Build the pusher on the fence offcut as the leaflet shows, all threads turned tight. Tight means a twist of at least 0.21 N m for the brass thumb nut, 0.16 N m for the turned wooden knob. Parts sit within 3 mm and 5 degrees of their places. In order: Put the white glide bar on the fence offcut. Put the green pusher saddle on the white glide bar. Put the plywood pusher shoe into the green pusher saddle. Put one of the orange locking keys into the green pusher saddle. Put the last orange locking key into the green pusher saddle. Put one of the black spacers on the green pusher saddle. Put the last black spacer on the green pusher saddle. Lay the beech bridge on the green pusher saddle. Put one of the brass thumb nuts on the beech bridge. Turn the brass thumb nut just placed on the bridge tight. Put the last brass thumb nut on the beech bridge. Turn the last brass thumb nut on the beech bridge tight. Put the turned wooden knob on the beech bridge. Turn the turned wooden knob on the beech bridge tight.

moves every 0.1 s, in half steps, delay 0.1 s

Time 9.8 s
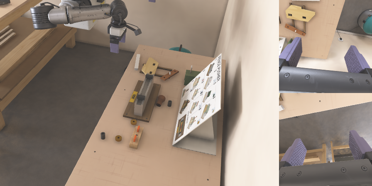C539 R483677557500600500476500403094e403641549 L527653655500600500524500597094e525622735

hold
B500496498
B500485492
B500470485
B500456478
B501445473
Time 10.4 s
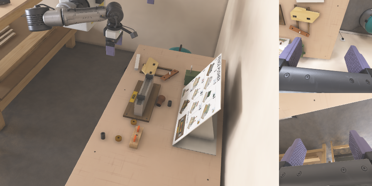C539 R476677545500600500473500404094e394640539 L523653641500600500527500596094e524622721

B503439470
B504437469
B505440470
B505448474
B505459479
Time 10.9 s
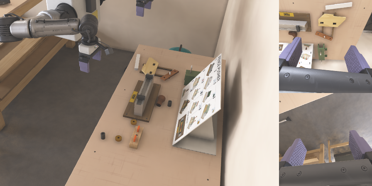C539 R453677509500600500463500407094e372641513 L510653600500600500537500593094e520622680

B504473486
B502488494
hold
hold
hold
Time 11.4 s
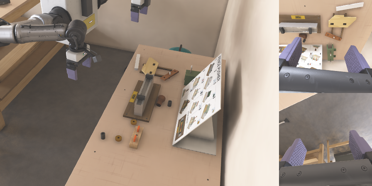C539 R448677502500600500460500408094e367641507 L507653591500600500540500592094e519622670

hold
hold
hold
hold
L493510503501502502500
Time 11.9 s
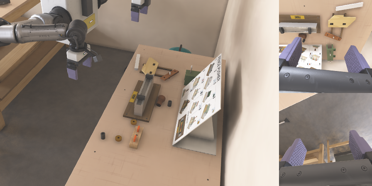C539 R448677502500600500460500408094e367641507 L507653591500600500540500592094e519622671

L484524507502504504500
L471542515504508509500
L460556519506512515500
L455566522510516518500
L455564522510518518500
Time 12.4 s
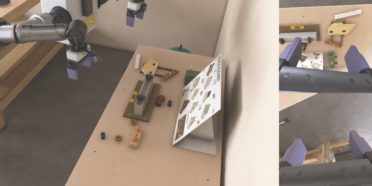C539 R448677502500600500460500408094e367641507 L499664595491599505547500588094e523629671

L460556519509516516500
L467546514507512512500e509524496
L476534510505506507500
L485522506502504504500
L493510503
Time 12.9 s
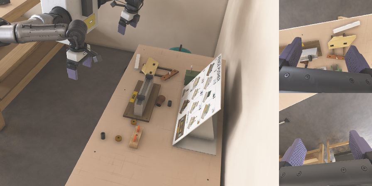C539 R448677502500600500460500408094e367641507 L491675598483598511555500583094e525635670

hold
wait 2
R502500499
R502500495498500496500
R506502489495502493500
R509502485492504491500
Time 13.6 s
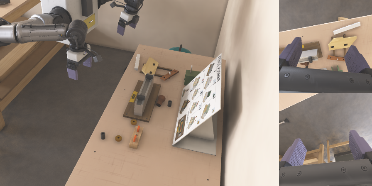C539 R448677501502600499460500408094e366642507 L491676598483598511556500583094e526635670

R514502481490504487500
R519502474488504483500
R521502469485506480500
R525500463481506478500e489524496
R528498459479506472500e489528496
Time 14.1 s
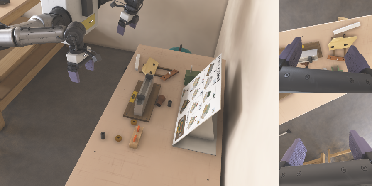C539 R452678495515598488456496410094e365646506 L491676598483598511556500583094e526635670

R534492457477506468500e489530496
R537488455477506467500e493536494
R541482454474504466500e497540493
R545476452472502460500e497544493
R548468455469502459500e499546492
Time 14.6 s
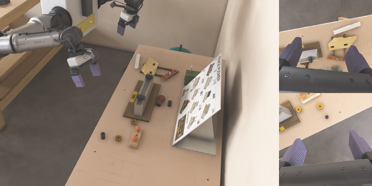C539 R462675483541585467450491414094e363655504 L491676598483598511556500583094e526635670

R550460460467500455500e505550491
R555450465467498454500
R555440471464496452500
R557432480461492451500e518548492
R559422490455486452500e524544490
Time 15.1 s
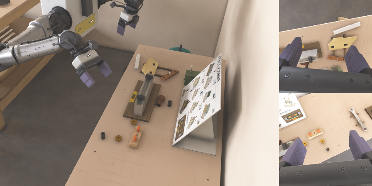C539 R475662474570549448447487416094e367669502 L491676598483598511556500583094e526635670

R562416501444480457500e530544489
R565414513426472467500e537540490
R564422522409468481500e542532490
R562436532396470493500e538522492
R559448544387474497500e536516493
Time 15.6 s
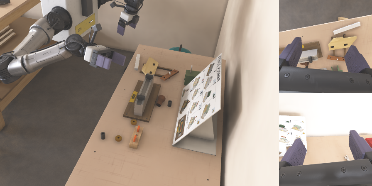C539 R491642476589494455458449424094e376678500 L491676599483598511556500583094e526635670

R558460558382478499500e541510493
R555470570379480498500
R553480582378482495500
R549492592374482492500
R545506598373482490500
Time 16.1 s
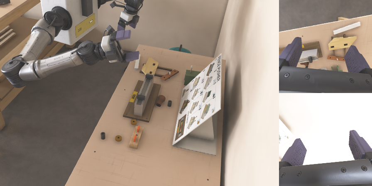C539 R506634494593464499464407503094e388680498 L491676598483598511556500583094e526635670

R540520601374480485500e546484495
R533536601375478483500e544478496
R525548598377474479500e545478498
R520562590379470479500e543474499
R511572576383464477500e541470499
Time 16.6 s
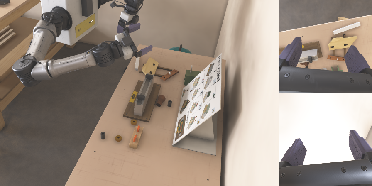C539 R514640517585477547447456573094e397676497 L491676598483598511556500583094e526635670

R502578560386460478500e539466500
R493582544393456479500e536462502 Le500500500
R488582527399452483500e530458504
R481580511405450487500e528460505
R475572493411448491500e531458506
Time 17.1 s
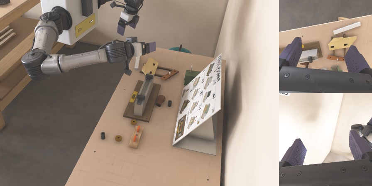C539 R514662532558533575420543542094e408665498 L491676599483598511556500583094e526635670

R471564478419446494500e525460507
R466554467426446500500e523460507
R463544460434448505500e521460508
R461532451440450509500e517456510
R460522448448454512500e513458510
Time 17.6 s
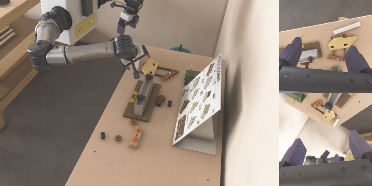C539 R506676526529575559418552475094e413657499 L491676598483598511556500583094e526635670

R459512446454458516500e508464509
R460504450460462518500e510468509
R463498451466466517500e506470508
R466492456472472516500e506472508
R468490462477476517500e503476507
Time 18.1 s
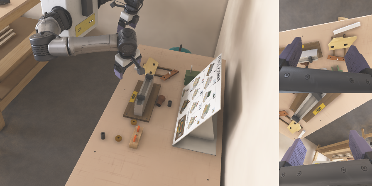C539 R495679511499596528433520428094e415646502 L491676598483598511556500583094e526635670

R472488466480480515500e501480506
R477488473486484513500e502484505
R482490479490488511500e504488505
R487492486492492508500e502490504
R494496492495496504500
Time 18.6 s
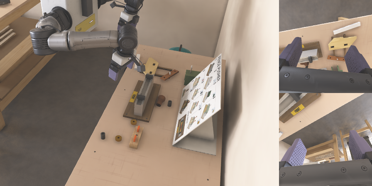C539 R489676503484598513444502417094e416642503 L491676598483598511556500583094e526635670

hold
hold
hold
hold
L505516511500504500460
L511534521499508498460
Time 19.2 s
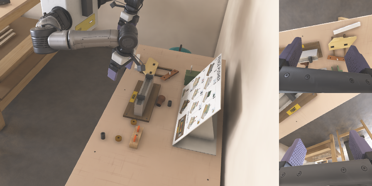C539 R488676502483598512445500417094e416642503 L491677599483598511556500583094e526636671

L519558538498520496460
L524574551498530495460
L528588560495542493460
L532594563493550494463e527552558
L533596564491556495500
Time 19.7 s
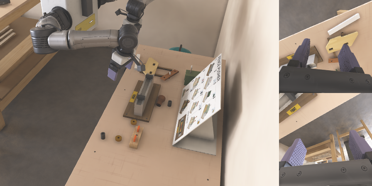C539 R488676503483598512445500417094e416642503 L498696612491599511578500562054e533648682

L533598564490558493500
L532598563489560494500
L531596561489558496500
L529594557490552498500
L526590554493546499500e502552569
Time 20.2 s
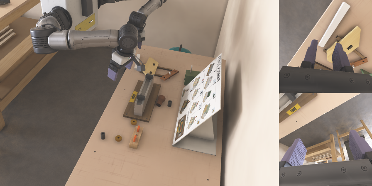C539 R488676503483598512445500417094e416642503 L506721628499600504599500516035e537664701

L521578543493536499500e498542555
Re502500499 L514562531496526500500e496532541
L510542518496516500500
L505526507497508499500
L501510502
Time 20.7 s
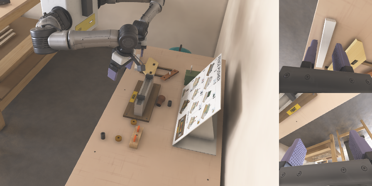C539 R488676503483598512445500417094e416642503 L509736635500600500600500495035e536672710

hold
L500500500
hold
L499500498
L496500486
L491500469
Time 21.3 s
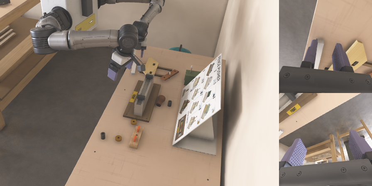C539 R488676503483598512445500417094e416642503 L509736635500600500600500494035e536673709

L485500452501502502500
L481500443
L484500453
L488500468
L496500486
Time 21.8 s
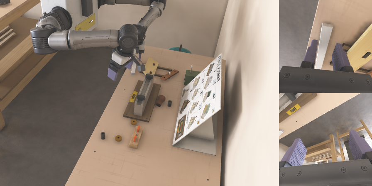C539 R488676502483598512445500417094e416642503 L506736624500600500600500493035e537674698

L498500496
L500500500
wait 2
L498508501
L499518503
L499526503
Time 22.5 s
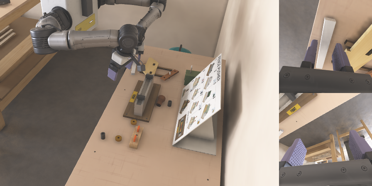C539 R488676503483598512445500417094e416642503 L505737622500600500600500493035e537674696

L501528502
L500522500
L500516500
L500508500
hold
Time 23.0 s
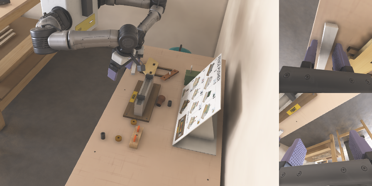C539 R488676503483598512445500417094e416642503 L505743623500600500600500493035e537678696

L500500500
L500500500499500498465
hold
hold
hold
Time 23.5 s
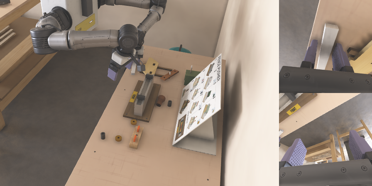C539 R488676503483598512445500417094e416642503 L505743623500600500600500493033e537678696

hold
hold
hold
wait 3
L500490500e500484496
L500480500e501478497
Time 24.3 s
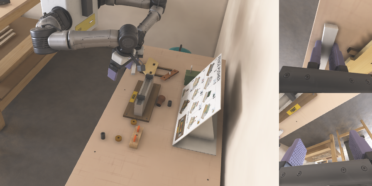C539 R488676503483598512445500417094e416642503 L505743623500600500600500493020e537677696

L500466500e501480502
R500500500 L500460500e501476502
L500464500e500476500
L500476500e500484500
L500486500e500492500
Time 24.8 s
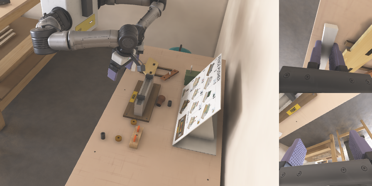C539 R488676503483598512445500417094e416643503 L505736623500600500600500493020e537672696

Re500508500 Le500502500
hold
hold
hold
hold
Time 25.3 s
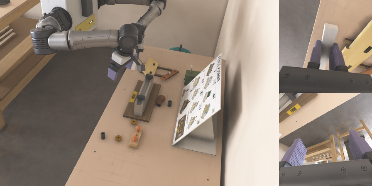C539 R488676503483598512445500417094e416643503 L505734623500600500600500493020e537672696

B501497496
B502489484
B504476466
L496500491 B507463450
B510454438
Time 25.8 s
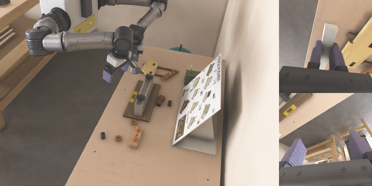C539 R478676493483598513440500420094e402643495 L502734612500600500599500487020e539672677

B513449432
B515450431
B516455437
B516464447
B513475461
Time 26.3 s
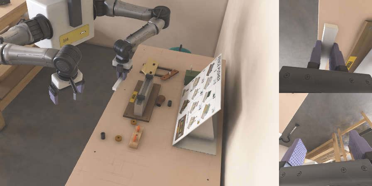C539 R438675457487598516424500435094e369643478 L487734568500600500594500466020e538672631

B507487479
hold
hold
hold
hold
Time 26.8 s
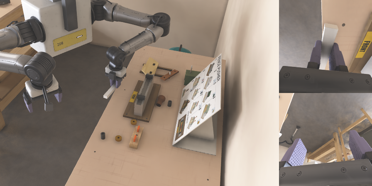C539 R424676448488598517419500441094e357643474 L481734556500600500591500459020e537672613

hold
hold
hold
hold
hold
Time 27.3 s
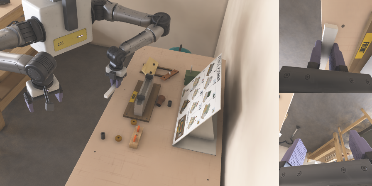C539 R425676448488598517419500441094e357643474 L481734556500600500591500459020e537672613

L505486498
L514472498500498500500
L534454494500494500500
L552444488500492500500
L572442484500490500500
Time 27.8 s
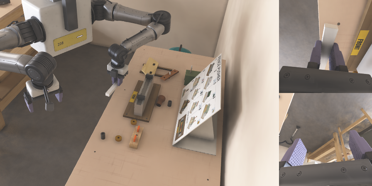C539 R425676448488598517419500441094e357643474 L486727554500600500592500462020e538667617

L583446481500490500500
L590454482500488500500
L592462481500488500500
L592474481500488500500e504486520
L588482481500490500500e503486516
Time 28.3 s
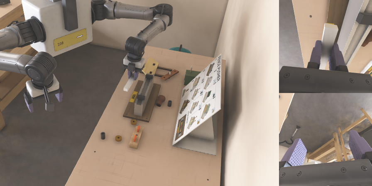C539 R425676448488598517419500441094e357643474 L508715550500600500596500471020e540662625

L565494485499492498500e501496508
L542506490499494498500
L520508496
L508508499
L502504499
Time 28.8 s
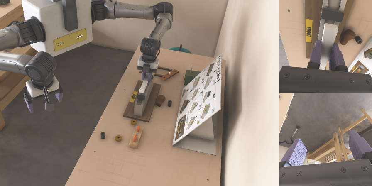C539 R425676448488598517419500441094e357643474 L521715547500600500597500476020e540662626

hold
hold
hold
L499504503506500499500
L499506503510500498500
L498508501508500499500
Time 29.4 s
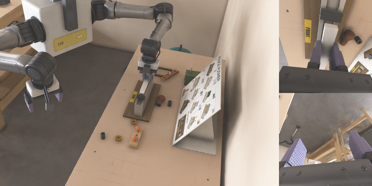C539 R425676448488598517419500441094e357643474 L521716547500600501597500476020e540663626

L499508498504500498500
L499510498
L499508498
L499508498
L499510498498500501500
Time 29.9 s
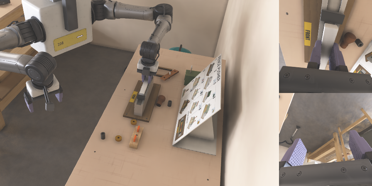C539 R425676448488598517419500441094e357643474 L521718547501600505597500476020e540663623

L500512500496500502500
L500512500496500502500
L500510500495500502500
L501510502494500501500
L501510502
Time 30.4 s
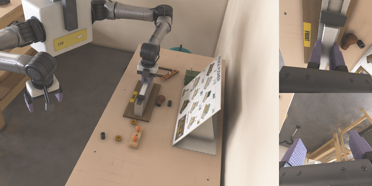C539 R425676448488598517419500441094e357643474 L521721547500600502597500476020e540666625

L500510500498500501500
L499510498
L500510500
hold
hold
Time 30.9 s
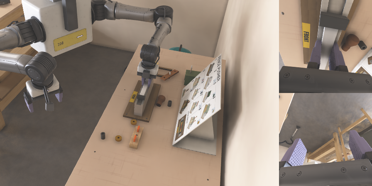C539 R425676448488598517419500441094e357643474 L521723547500600500597500476020e541667626

hold
L500504500500500500511
hold
hold
hold
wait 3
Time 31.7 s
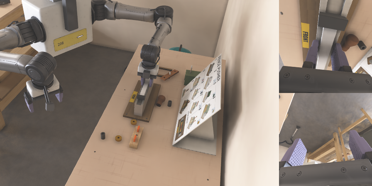C539 R425676448488598517419500441094e357643474 L521723547500600500597500476031e541667626

hold
L496492502
L499478503500502500540
L514462507500506500540
L535454515500514500540e503470521
L567446529500526500540
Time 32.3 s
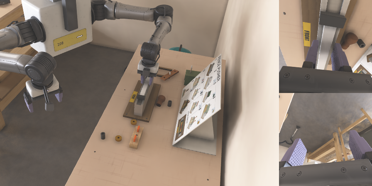C539 R424676448488598517419500441094e357643474 L522719548500600500597500474031e541665627

L595444543500540500539
L612448551500552500500
L615454554500558500500
L615460552500564500500
L615466554502568499500e501490537
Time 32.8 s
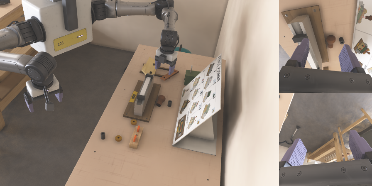C539 R425676448488598517419500441094e357643474 L545706559500600500581500441071e542661640

L617474553501570497500e500494530
L620484555499568498500e501498522
L620502555500568500500e500504511
L617522553500566500500
L604548548499562498500
